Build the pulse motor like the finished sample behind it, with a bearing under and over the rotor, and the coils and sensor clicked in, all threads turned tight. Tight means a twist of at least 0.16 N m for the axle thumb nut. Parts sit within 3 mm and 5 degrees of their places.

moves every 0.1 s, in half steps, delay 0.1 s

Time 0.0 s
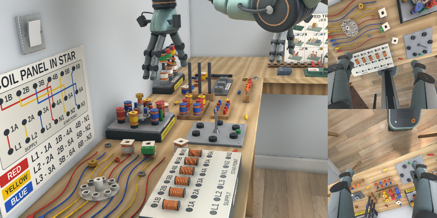C519 R593562550500600500441500419126t500425646i512574647m488574647e656530509 L498553481500600500559500581127t500575645i512426647m488426647e555513429

R501498497 L501498497
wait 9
B501500503
B504501512
B508503525
B512505538
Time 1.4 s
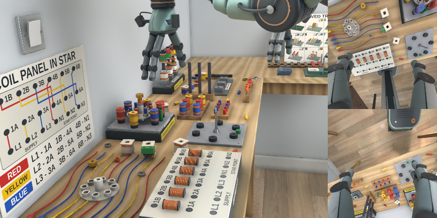C519 R590562550499600500443499418126t500425646i512574647m488574647e654530510 L496552478500600500557500582127t500575645i512426647m488426647e555513428

B515506549
B518507559
B520508566
B522508572
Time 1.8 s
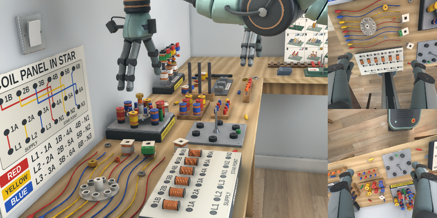C519 R562562542500600500456500410126t500425646i512574647m488574647e635530513 L481553457500600500544500590127t500575645i512426647m488426647e547512418

B522509575
B524510579
B523510578
B522509574
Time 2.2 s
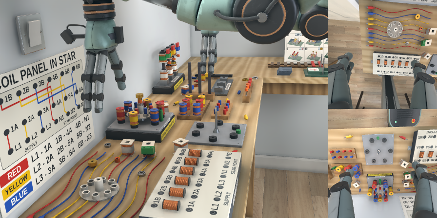C519 R526562525500600500477500403126t500425646i512574647m488574647e604530512 L466553424500600500523500597127t500575645i512426647m488426647e540513400

B521508571
B520507564
B516506554
B513505544
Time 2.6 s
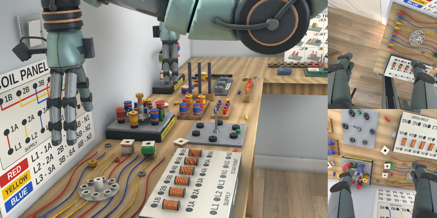C519 R498562502500600500497500400126t500425646i512574647m488574647e576530505 L459553390500600500502500600127t500575645i512426647m488426647e537513382

B509504532
B506502519
B502501508
hold
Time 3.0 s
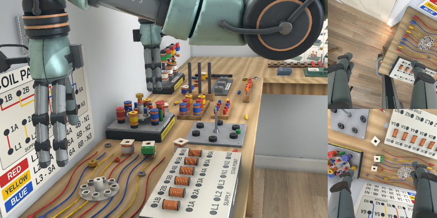C519 R488562490500600500506500400126t500425646i512574647m488574647e563531500 L458553376500600500494500600127t500575645i512426647m488426647e536513373

hold
hold
hold
hold
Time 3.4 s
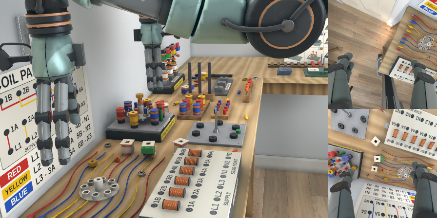C519 R488562491500600500506500400126t500425646i512574647m488574647e563530500 L459552377500600500494500600127t500575645i512426647m488426647e536513373

hold
hold
hold
R502498499t500501500i500499500m500499500
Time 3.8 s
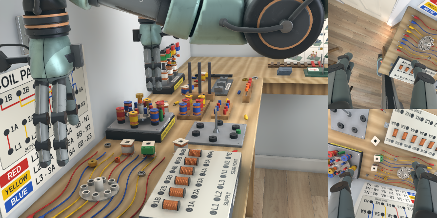C519 R488562491500600500506500400126t500425646i512574647m488574647e563530499 L458553377500600500494500600127t500575645i512426647m488426647e536513373

R493498499t500509500i500491500m500491500
R480498497500502500500t500512500i500488500m500488500
R463498493500506500500t500511500i500489500m500489500
R451498490500508500500t500508499i500490499m500490499
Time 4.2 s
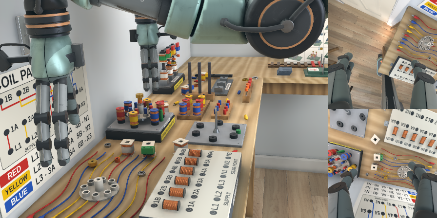C519 R485562490500600499505499400112t500435646i512563647m488563647e561530498 L459553377500600500494500600127t500575645i512426647m488426647e536513373

R451504481500508500500t500507500i500489500m500489500
R458512471501510502500t500506500i500489500m500489500
R474528467501510502500t500506500i500488500m500488500
R491544467501510502500t500507500i500489496m500489496
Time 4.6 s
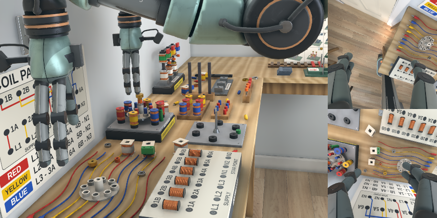C519 R474564486500600499498499400091t500443646i512551647m488551647e552528491 L458553377500600500494500600127t500575645i512426647m488426647e536513373

R502560471501510502500t500508500i500489492m500489492
R506568476500510500500t500508500i500487485m500487485
R506570478500510500500t500509496i500488487m500488487
R506572478500510500500t500509493i500489492m500489492
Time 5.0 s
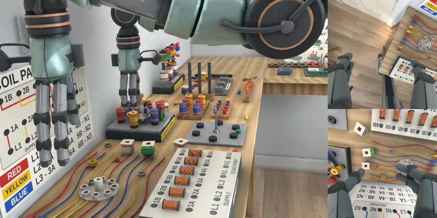C519 R474578480500600500491500400065t500452646i512534636m488534636e553530484 L459553377500600500494500600127t500575645i512426647m488426647e536513373

R506570478501510502500t500509490i500490497m500490497
R506568476501510502500t500512487i500494499m500494499
R506568478501510502500t500511490i500495500m500495500
R508572477500510500500t500508494i500496500m500496500
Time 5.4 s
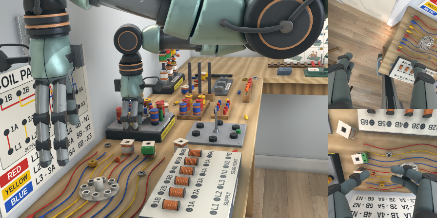C519 R475593476500600500483500401041t500466633i512524631m488524631e555531479 L459553377500600500494500600127t500575645i512426647m488426647e536513373

R506572478500510500500t500506498
R504568479500508500500t500505500
R503560481501508502500t500506500
R506552487501508502500t500506499i500498499m500498499
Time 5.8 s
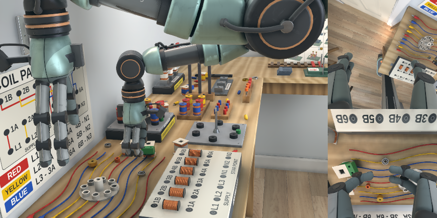C519 R476609471501600500477500403030t500474629i512521631m488521631e553531475 L459553377500600500494500600127t500575645i512426647m488426647e536513373

R505538491500506500500t500503500i500499500m500499500
R502520495500504500500t500502499i500497499m500497499
R501508497t500500501i500501500m500501500
hold
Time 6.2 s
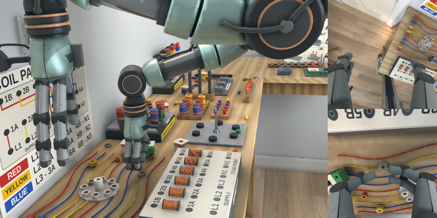C519 R476616470500600500472500404024t500479629i512519630m488519630e551530474 L459553377500600500494500600127t500575645i512426647m488426647e536513373

hold
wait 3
R504496500
hold
hold
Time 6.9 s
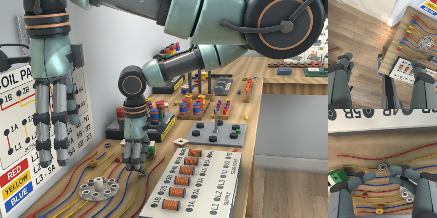C519 R476616470500600500472500404026t500478630i512521630m488521630e551530474 L459553377500600500494500600127t500575645i512426647m488426647e536513373

hold
R504504499
R506512498
R506518498499500503500
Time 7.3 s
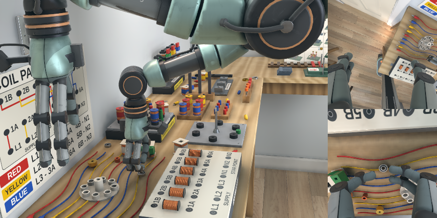C519 R477617470501600500472500404026t500478630i512521630m488521630e551530474 L459553377500600500494500600127t500575645i512426647m488426647e536513373

R504520499
R504518499500500500500
R502510499
hold
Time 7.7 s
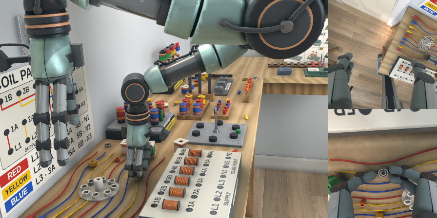C519 R477621469500600500472500404026t500478630i512521630m488521630e550529474 L459553377500600500494500600127t500575645i512426647m488426647e536513373

R502500499
hold
hold
Rt500505499i500496500m500496500
Ri500495500m500495500
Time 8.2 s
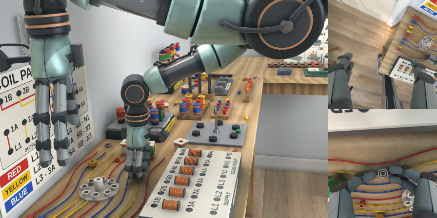C519 R477622469500600500472500404025t500478630i512521630m488521630e549529474 L459553377500600500494500600127t500575645i512426647m488426647e536513373

hold
Rt500503500i500495500m500495500
Ri500495500m500495500
Rt500502500i500495500m500495500
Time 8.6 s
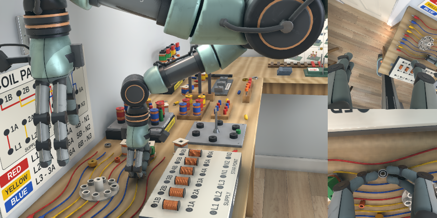C519 R477622469500600500472500404015t500483629i512515630m488515630e549529473 L459553377500600500494500600127t500575645i512426647m488426647e536513373

Rt500498500i500495500m500500501
Ri500495500m500501500
Rt500499500i500497500
Rt500503499i500500499m500497499
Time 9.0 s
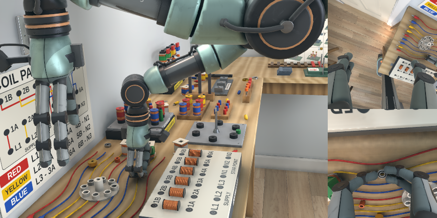C519 R477622469500600500472500404013t500482629i512510631m488514631e549529473 L459553377500600500494500600127t500575645i512426647m488426647e536513373

Rt500505499i500500499m500496499
Ri500499499
R503496501i500498499m500495498
R504490500t500504498
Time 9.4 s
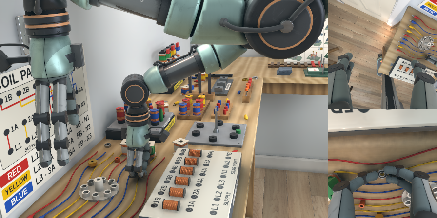C519 R477622469500600500472500404012t500484630i512511631m488514632e549529474 L459553377500600500494500600127t500575645i512426647m488426647e536513373

R508482503
R517468515
R529456529
R546448546
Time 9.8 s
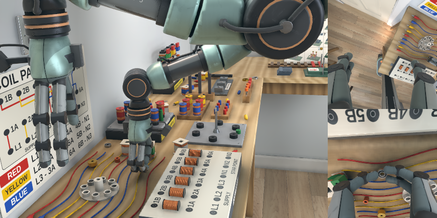C519 R479617471500600500472500404012t500484630i512511631m488514632e553531475 L458553377500600500494500600127t500575645i512426647m488426647e536513373

R557446557i500497498m500494497
R561446562t500505497
R562446564
R565448565t500506497
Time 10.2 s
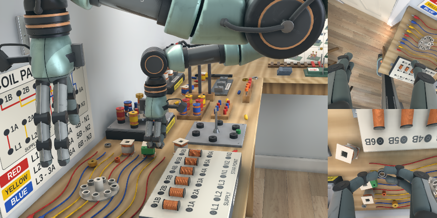C519 R489607482499600500472500404012t500483630i512510630m488514631e568535484 L459553377500600500494500600127t500575645i512426647m488426647e536513373

R565448567
R565454565
R568460568
R571474569
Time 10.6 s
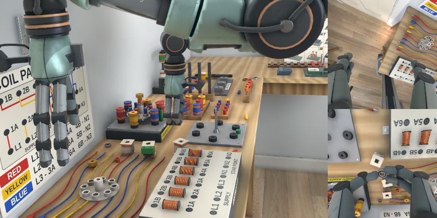C519 R504596497499600500473500404012t500483630i512510630m488514631e582533501 L459553377500600500494500600127t500575645i512426647m488426647e536513373

R572484572t500505497i500498499
R572492572t500504497m500495497
R572496572
R573500574
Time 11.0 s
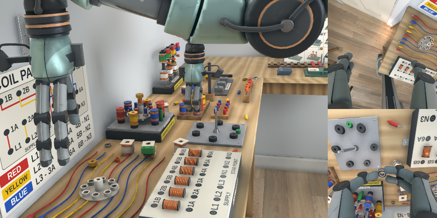C519 R519593513500600500473500404012t500483630i512511630m488513631e595521523 L459553377500600500494500600127t500575645i512426647m488426647e536512373

R569500569
R560504560
R549508547
R533510530
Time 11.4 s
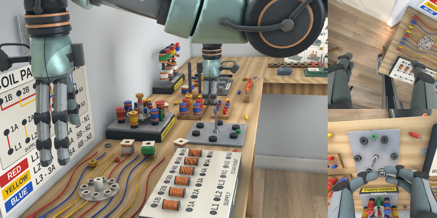C519 R532594527500600500472500404012t500483630i512511630m488513631e601500542 L459553377500600500494500600127t500575645i512426647m488426647e536512373

R519510514
hold
R504500500
hold
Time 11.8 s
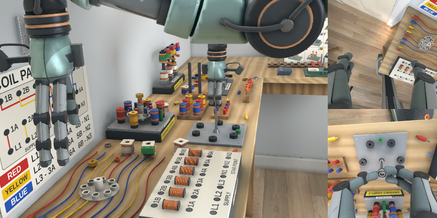C519 R536596531500600500472500404012t500483630i512511630m488513631e601495545 L459553377500600500494500600127t500575645i512426647m488426647e536512373

hold
R502502499
R501506502503500501500
R501512502
R501514502
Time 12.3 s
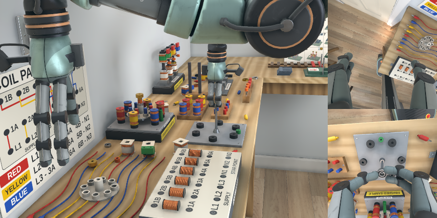C519 R536598531500600501472501404012t500483630i512511630m488513631e602496544 L459553377500600500494500600127t500575645i512426647m488426647e536512373

R500512500i500499500
R501508497
R504504499
hold
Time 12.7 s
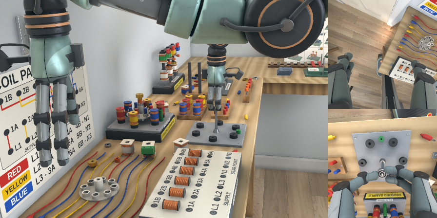C519 R535600531500600501473501404012t500483630i512511631m488513631e603500541 L459553377500600500494500600127t500575645i512426647m488426647e536512373

hold
hold
R501500497t500510494i500494497m500491495
R501504497t500516489i500488493m500485491
R502514499t500522484i500483490m500480487
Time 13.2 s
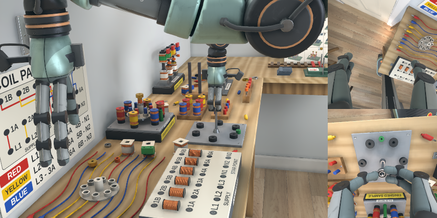C519 R535601531500600501472501404012t500484630i512511631m488513631e603501541 L459553377500600500494500600127t500575645i512426647m488426647e536512373

R502524499t500523482i500482488m500479486
R504534499t500525480i500480487m500477485
R504540500t500526480i500479486
R504550500
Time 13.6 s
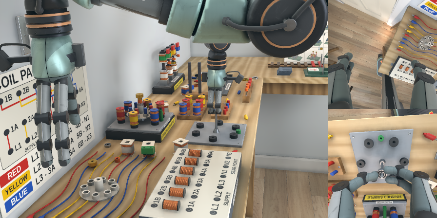C519 R535603531499600502473501404012t500483629i512511630m488513630e604504538 L459552376500600500494500600127t500575645i512426647m488426647e536512373

R504558500i500480487m500478487
R504558500
R504556500
R504554500
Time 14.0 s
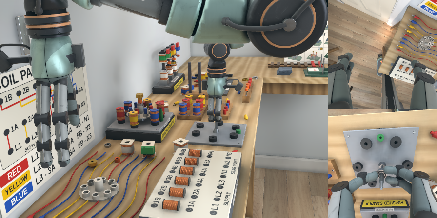C519 R535610531499600502473501404012t500483629i512511630m488513630e604511533 L459553376500600500494500600127t500575645i512426647m488426647e536512373

R504554500
R504550500
R504546500
hold
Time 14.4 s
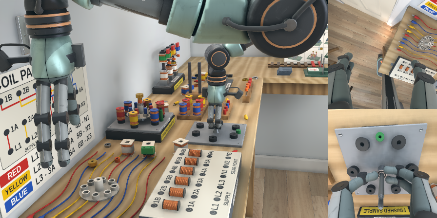C519 R535616531499600502473501404012t500483629i512511630m488513630e603516528 L459553376500600500494500600127t500575645i512426647m488426647e536512373

hold
R504514500t500521487i500484491m500483491
R504502500t500508496i500494497m500493497
R504500500t500499500i500501500m500501500
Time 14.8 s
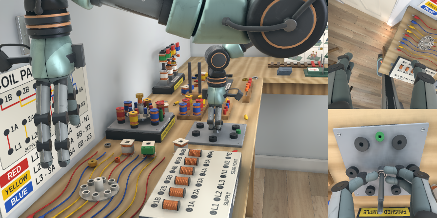C519 R535617531499600502473501404012t500483629i512510630m488513630e603516527 L459553376500600500494500600127t500575645i512426647m488426647e536512373

R504498500t500497500i500502500m500502500
R502492499t500496500i500503500m500503500
R497484499t500495500i500504500m500504500
R481472497500502500500t500494500i500510500m500508500
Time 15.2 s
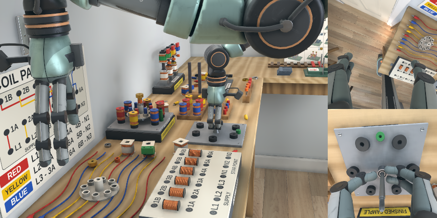C519 R535616531499600501472501404017t500480629i512513630m488515630e603516528 L459553377500600500494500600127t500575645i512426647m488426647e536513373

R464464497t500496501
R439458494500504500500i500507501
R422458493500504500500
R414462489500504500500
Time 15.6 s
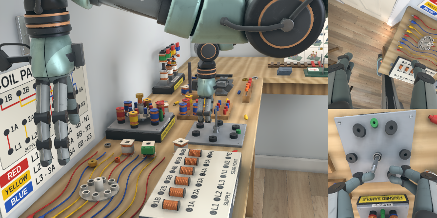C519 R525608531500600501470501405029t500475629i512522630m488522630e599515530 L459553377500600500494500600127t500575645i512426647m488426647e536512373

R411466486500504500500i500501500
R410474480500504500500
R411482471500504500500
R419490459500504500500m500501501
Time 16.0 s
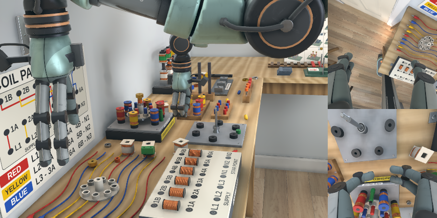C519 R506602527500600500468500405030t500475630i512523631m488522630e585522524 L459553377500600500494500600127t500575645i512426647m488426647e536512373

R432496448500504500500
R454498432501504502500
R476498419501504502500
R496498409500506500500
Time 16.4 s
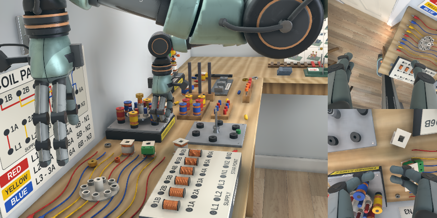C519 R493602515500600500465500406031t500475630i512523631m488523631e572528511 L458553377500600500494500600127t500575645i512426647m488426647e536513373

R505498405
R508504417500504500500
R506510433
R503512458500502500500
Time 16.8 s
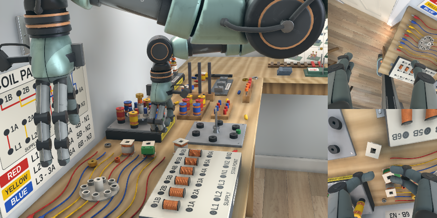C519 R493603497500600500462500408031t500475630i512523631m488523631e572533498 L459553377500600500494500600127t500575645i512426647m488426647e536513373

R503512480
R503506492
hold
R502498499
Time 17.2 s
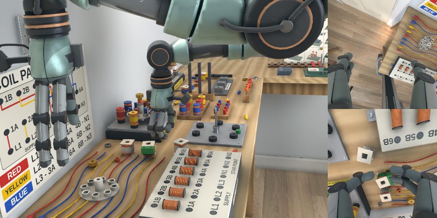C519 R493605493500600500461500408031t500475630i512523631m488523631e572534493 L458553377500600500494500600127t500575645i512426647m488426647e536513373

hold
B501500501
B505498511
B514494528
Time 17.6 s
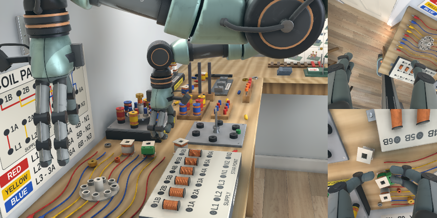C519 R493605492500600500461500408031t500475630i512523631m488523631e572534493 L459553376500600500494500600127t500575645i512426647m488426647e536513373

B523491544
B528490552
B527491552
B520493539
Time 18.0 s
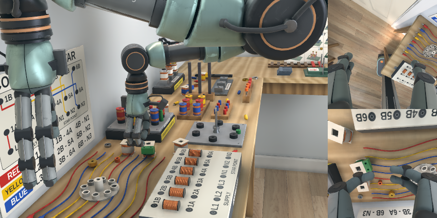C519 R474605480500600500474500403031t500475630i512523631m488523631e555534491 L455553360500600500481500598127t500575645i512426647m488426647e533512367

B511496521
hold
hold
hold
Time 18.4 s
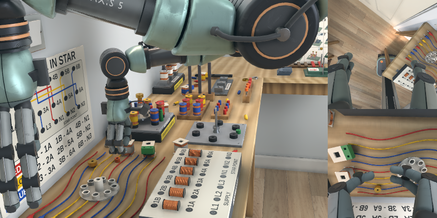C519 R466605473500600500479500402031t500475630i512523631m488523631e544535489 L454553353500600500475500597127t500575645i512426647m488426647e532513364

hold
hold
hold
hold
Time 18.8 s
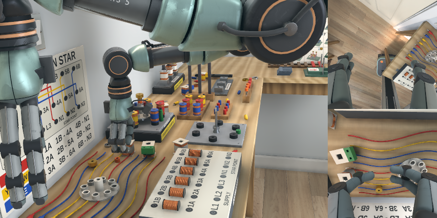C519 R467605474500600500479500402031t500475630i512523631m488523631e544534489 L454553353500600500475500597127t500575645i512426647m488426647e532512364

hold
hold
hold
R494498490
